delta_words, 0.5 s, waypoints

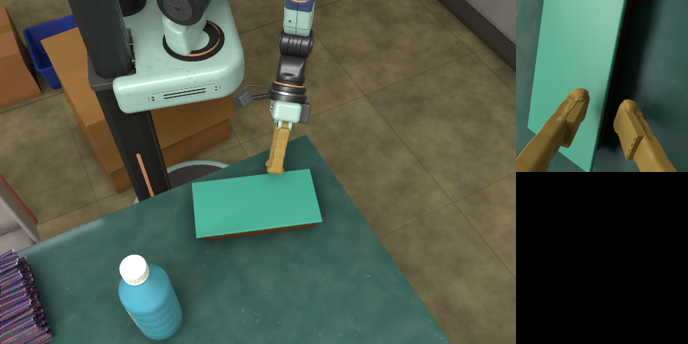R 35 758 516, -16 75 -65, -5 65 76, 25. Camera 803, 0 84 55, 100 0 0

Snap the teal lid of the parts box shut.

R left 3 up 61 away 17 tipaway 0
